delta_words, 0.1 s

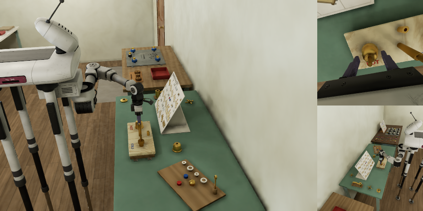R -152 932 1554, -1 100 0, 14 0 -99, 63. Base. Camera 1027, -1 47 88, 100 3 0

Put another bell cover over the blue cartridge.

R right 11 up 44 near 7 tipaway 0 B500500500
